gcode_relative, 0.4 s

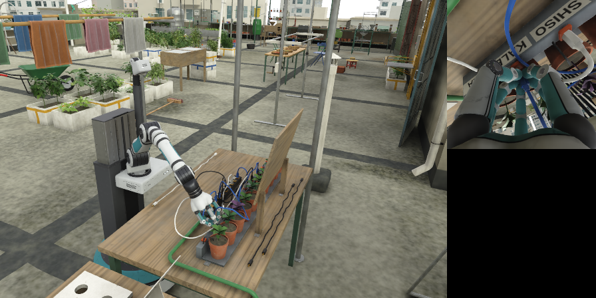R 738 -336 94, 51 10 -85, 86 1 51, 9, tips 0 -12 140, 12 -2 144, 10 9 142, -8 9 142, -11 0 144. Base. Camera 1269 -1428 983, -38 83 -40, 91 42 3

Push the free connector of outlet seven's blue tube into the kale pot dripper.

G91 G1 X0.4 Y0.5 Z-4.9 A0.0 B0.0 C0.0 S27.5
